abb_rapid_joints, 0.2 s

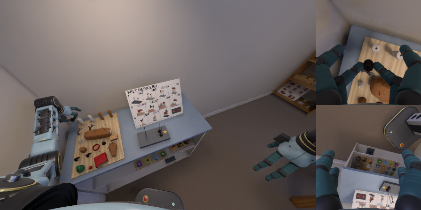R joints 123 108 -116 135 -93 100 75, 303 -380 306, 0 1 -100, -71 71 1, 112, tips 19 -66 131, 19 66 131, -19 66 131, -19 -66 131. L joints 17 36 27 69 18 -78 100, 464 654 153, 29 29 -91, 71 -70 0, 95, tips 19 62 132, 19 -49 131, -19 -16 131, -19 17 131. Torso joints 787. Base. Camera 131 12 726, 67 10 -73, 14 -99 0
T_ROB_R: MoveAbsJ [123.2,107.8,-116.5,135.4,-92.6,100.5,74.7], vmax, fine, tool0;
T_ROB_R: g_MoveTo 111.7;
T_ROB_R: Set_thumb [18.6,-65.9,131.1];
T_ROB_R: Set_index [18.6,65.8,131.2];
T_ROB_R: Set_middle [-18.6,65.8,131.2];
T_ROB_R: Set_ring [-18.6,-65.7,131.2];
T_ROB_L: MoveAbsJ [17.3,36.3,27.3,68.5,17.8,-78.3,100.3], vmax, fine, tool0;
T_ROB_L: g_MoveTo 94.7;
T_ROB_L: Set_thumb [18.6,62.1,131.7];
T_ROB_L: Set_index [18.6,-48.8,131.2];
T_ROB_L: Set_middle [-18.6,-15.9,131.2];
T_ROB_L: Set_ring [-18.6,16.7,131.5];
Set_torso [786.5];
Set_base [0.0,0.0,0.0];

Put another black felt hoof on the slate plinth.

T_ROB_R: MoveAbsJ [123.2,107.9,-116.5,135.4,-92.6,100.5,74.7], vmax, fine, tool0;
T_ROB_R: Set_thumb [18.6,-65.8,131.2];
T_ROB_R: Set_index [18.6,65.7,131.2];
T_ROB_R: Set_middle [-18.6,65.7,131.2];
T_ROB_L: MoveAbsJ [13.8,33.8,27.8,79.9,17.4,-85.1,103.1], vmax, fine, tool0;
T_ROB_L: g_MoveTo 75.2;
T_ROB_L: Set_thumb [18.6,51.7,131.6];
T_ROB_L: Set_index [18.6,-37.5,131.2];
T_ROB_L: Set_middle [-18.6,-16.0,131.7];
T_ROB_L: Set_ring [-18.6,15.4,131.3];
